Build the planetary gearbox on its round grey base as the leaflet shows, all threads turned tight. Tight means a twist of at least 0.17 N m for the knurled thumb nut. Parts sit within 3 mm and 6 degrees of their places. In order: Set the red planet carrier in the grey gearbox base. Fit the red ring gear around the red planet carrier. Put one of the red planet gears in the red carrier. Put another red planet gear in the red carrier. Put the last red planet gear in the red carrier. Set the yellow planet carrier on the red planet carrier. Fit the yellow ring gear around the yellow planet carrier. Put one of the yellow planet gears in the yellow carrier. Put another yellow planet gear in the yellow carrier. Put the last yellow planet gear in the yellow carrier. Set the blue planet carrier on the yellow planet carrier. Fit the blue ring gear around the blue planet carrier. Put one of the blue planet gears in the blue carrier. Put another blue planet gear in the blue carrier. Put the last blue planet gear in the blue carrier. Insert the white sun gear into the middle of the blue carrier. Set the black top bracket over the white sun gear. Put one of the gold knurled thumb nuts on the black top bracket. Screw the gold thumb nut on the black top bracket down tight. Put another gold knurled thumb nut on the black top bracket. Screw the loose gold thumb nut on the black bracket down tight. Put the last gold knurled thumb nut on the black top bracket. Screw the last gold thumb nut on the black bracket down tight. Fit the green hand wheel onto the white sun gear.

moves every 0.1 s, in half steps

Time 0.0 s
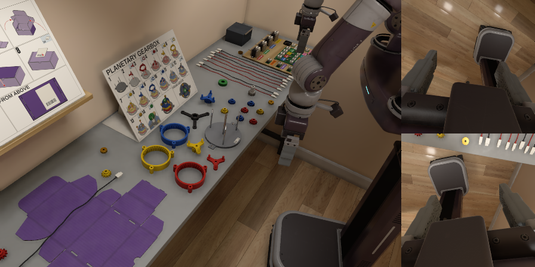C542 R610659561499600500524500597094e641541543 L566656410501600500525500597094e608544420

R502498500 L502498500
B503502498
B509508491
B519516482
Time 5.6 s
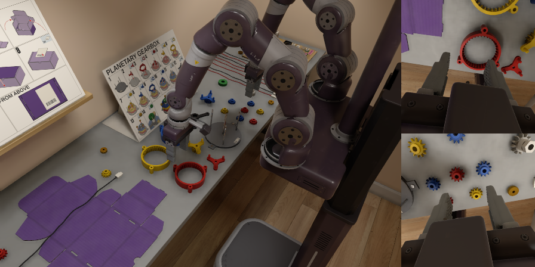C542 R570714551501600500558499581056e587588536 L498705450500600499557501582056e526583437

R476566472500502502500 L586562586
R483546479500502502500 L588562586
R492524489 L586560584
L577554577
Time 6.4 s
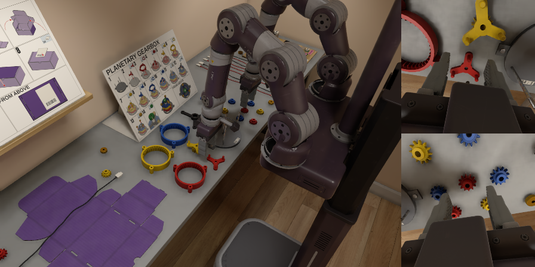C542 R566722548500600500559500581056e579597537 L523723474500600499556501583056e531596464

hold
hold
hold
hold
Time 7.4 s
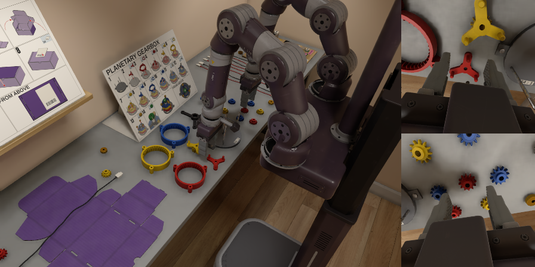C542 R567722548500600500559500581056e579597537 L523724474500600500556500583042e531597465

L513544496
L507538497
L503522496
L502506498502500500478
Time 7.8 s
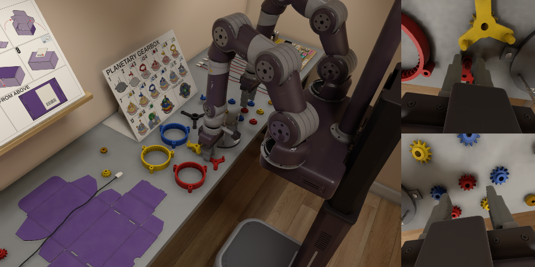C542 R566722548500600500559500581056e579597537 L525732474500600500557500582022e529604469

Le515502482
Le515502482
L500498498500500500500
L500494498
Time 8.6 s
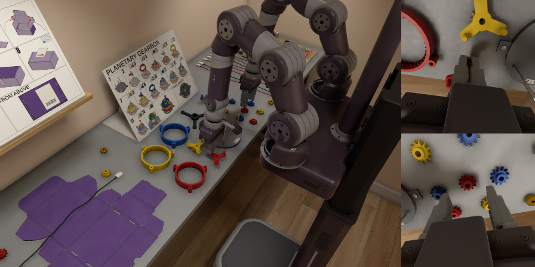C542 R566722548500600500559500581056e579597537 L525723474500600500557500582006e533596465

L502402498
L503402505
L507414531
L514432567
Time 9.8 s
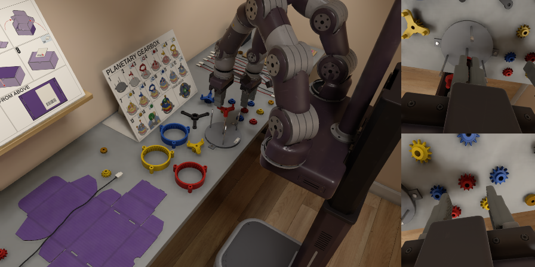C542 R567722548500600500559500581056e579597537 L533700511500600499557501582006e549588472

hold
hold
hold
L505504497502498498500
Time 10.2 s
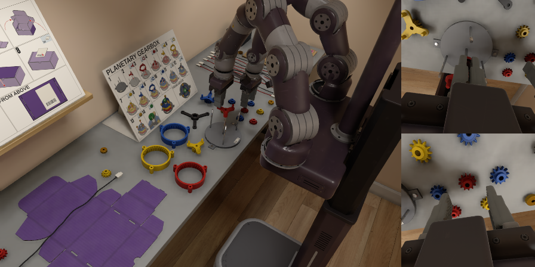C542 R567722548500600500559500581056e580597537 L533701512500600500557500582006e549588472

L509508497
L507506497
hold
L503498496500500498500
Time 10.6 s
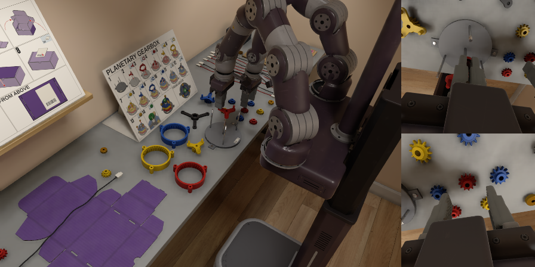C542 R567722548500600500559500581056e579597537 L534702512501600501556499583006e549588473

hold
L500498498
hold
L500502498
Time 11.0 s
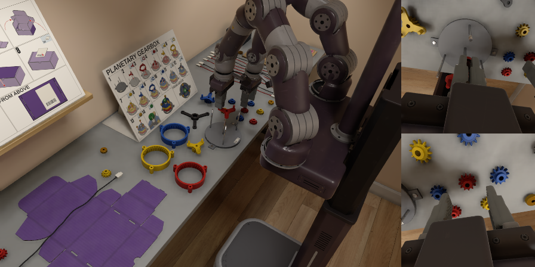C542 R567722548500600500559500581056e579597537 L534702512502600501556498583006e549588472

L500506498502502500500
L500510498
L501512496
L501512496
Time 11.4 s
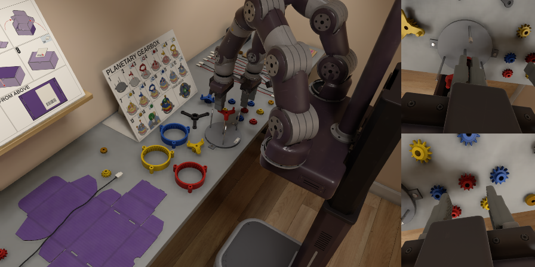C542 R567722548500600500559500581056e579597537 L534705511502600501557498582006e548589473

L500512498
hold
hold
hold
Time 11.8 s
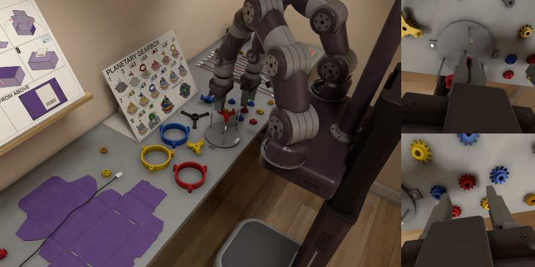C542 R567722548500600500559500581056e579597537 L534706511502600501557498582006e548590474

L500518498
L500538498
L500554498
L500560500
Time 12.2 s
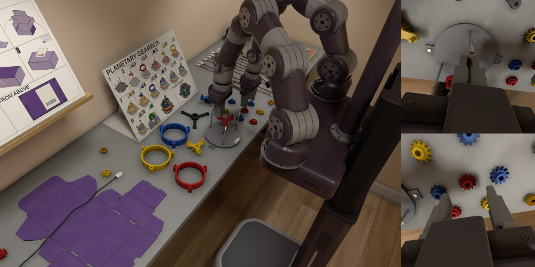C542 R567722548500600500559500581056e579597537 L534715511502600501557498582007e546595477

L500562498
L500558498
L501560494
L498500500500500500500
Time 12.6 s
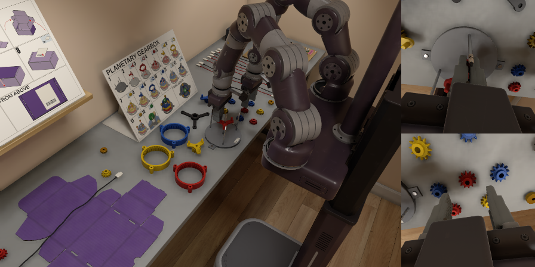C542 R567722547500600500559500581056e579597537 L534719512501600501558498582007e545600481

L498500502
L498502502
hold
hold
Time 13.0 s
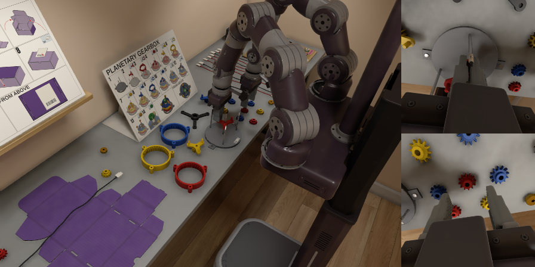C542 R567722548500600500559500581056e579597537 L533718512502600500558499582006e545600480

L498502502
L498500500
L500498500
L500496500
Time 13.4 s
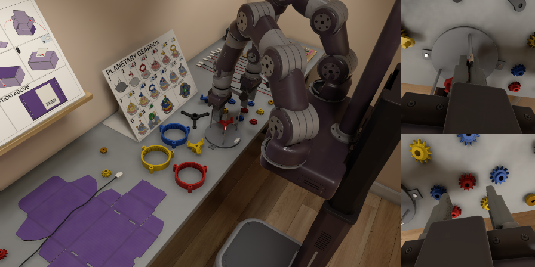C542 R567722548500600500559500581056e579597537 L533718512501600501558499582006e545599480

L500496498
L500496498499500496500
L502494498493500491500
L502492498492500487500
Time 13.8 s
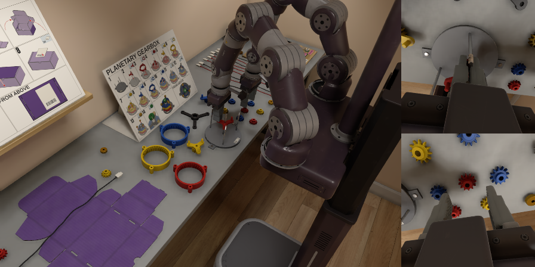C542 R567722548500600500559500581056e580597537 L534718512505600498557499582007e545600480

L502492498492500487500
L500492498495500491500
hold
L500494498503500505500
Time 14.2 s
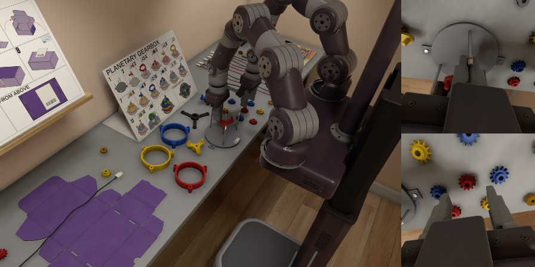C542 R567722548500600500559500581056e580597537 L534718512510599495557498582006e543601481

L500494498505500509500
R500498498 L500496498506500513500
L500496498506500513500
L500496498505500509500
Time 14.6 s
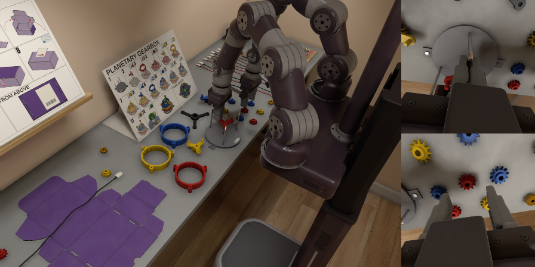C542 R567722548500600500559500581056e580597537 L534717512501600500557500582006e546599480

hold
hold
L500512498
L501524496500498500500
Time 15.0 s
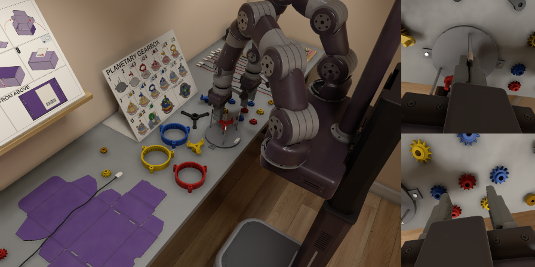C542 R567722548500600500559500581056e580597537 L534719512501600500557500582006e546599480

L501530496500496500500
L500530498
L501530496500496500500
L501530496
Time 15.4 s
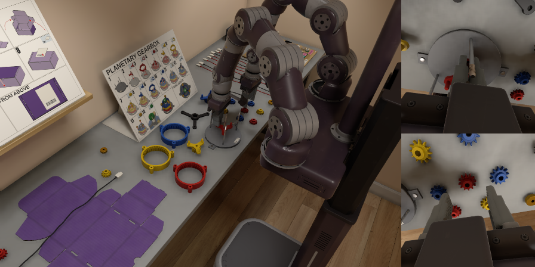C542 R567722548500600500559500581056e580597537 L534725511501600499555500584006e545604483

L500530498500496500500
L500526498
L501516496
hold
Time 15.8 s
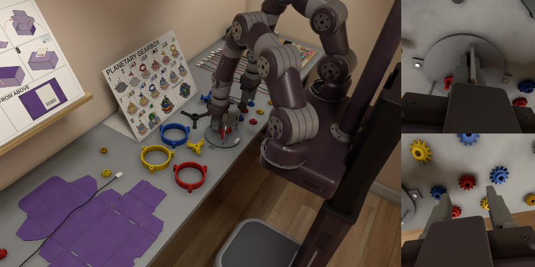C542 R567722548500600500559500581056e580597537 L534730511501600499554500584006e544608485

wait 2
L500498498
hold
R501500496 L500500498500498502500
L500500498502498502510
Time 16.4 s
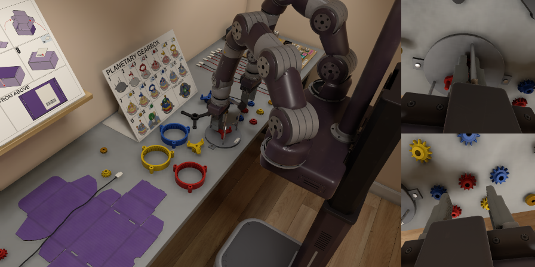C542 R567722548500600500559500581056e580597537 L534730511501600499553500585007e544608485

hold
hold
R500498498500502500500
L500494498
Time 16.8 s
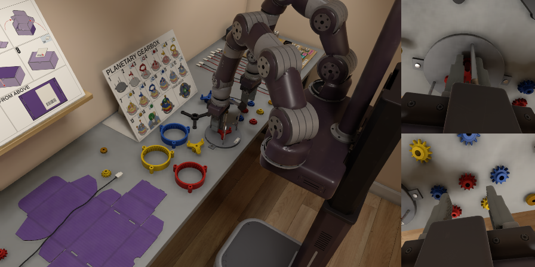C542 R567722548500600500560500580056e579597537 L534730511500600500553500585016e544608485

L500476498
R501498496 L500452498
R501498496 L502426498
L502412498
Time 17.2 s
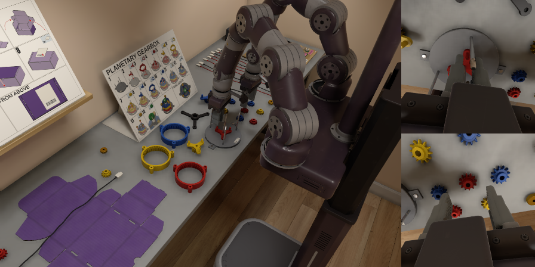C542 R567722548500600500560500580056e579597537 L534719512500600500553500585016e546601481

L500404498
L497408491
L484428461500498500500
L469458424500498500540
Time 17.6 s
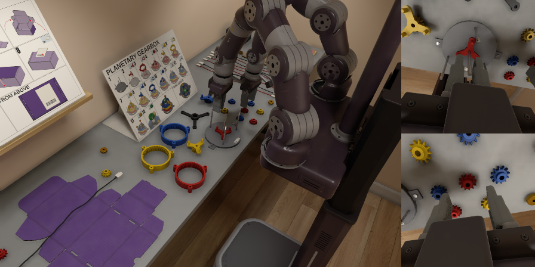C542 R567722548500600500560500580056e579597537 L531703507500600501553499585019e548588472

L457494396498498500540
L452520381498498500526
L450538377
L452546379498496502500
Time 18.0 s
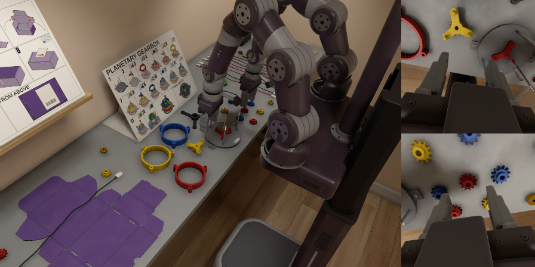C542 R566722547500600500560500580056e579597537 L521707484501600501552499586060e541585462

L452548379
L452548381
L455546386498498502500
L458542392
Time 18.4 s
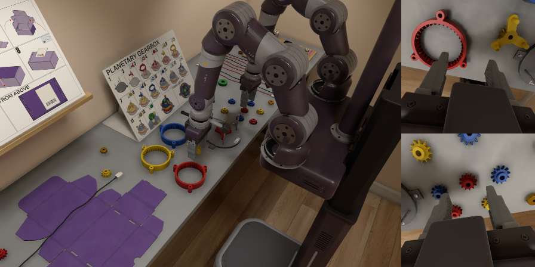C542 R566722547500600500560500580056e579597537 L512717461501600500550499587060e527590452

L468532416500498502500
L477522442500498502500
L489512468
hold
